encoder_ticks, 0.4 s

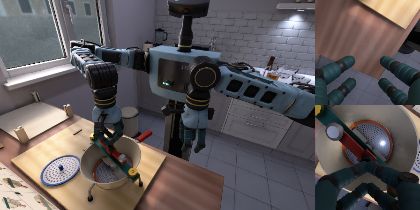R joints 104 32 -97 96 -79 88 -56, 474 -94 1060, 2 1 -100, 49 -87 0, 0, tips 19 -4 129, 19 5 129, -19 4 131, -19 -5 131. L joints 92 48 -75 116 -81 104 -84, 399 153 1095, 0 0 -100, -90 -44 0, 34, tips 19 25 131, 19 -25 131, -19 -25 131, -19 25 131. Torso joints 733. Base. Camera 751 203 1422, -78 -36 -51, -44 90 4
3235,2411,941,3144,1154,3049,1411,0,19,-4,129,19,5,129,-19,4,131,-19,-5,131,3100,2590,1191,3371,1128,3233,1092,34,19,25,131,19,-25,131,-19,-25,131,-19,25,131,733,0,0,2048

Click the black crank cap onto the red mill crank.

3240,2399,926,3129,1170,3048,1401,0,19,23,109,19,-36,92,-19,-39,89,-19,39,89,3101,2587,1192,3364,1129,3235,1088,34,19,25,131,19,-25,131,-19,-25,131,-19,25,131,731,0,0,2048
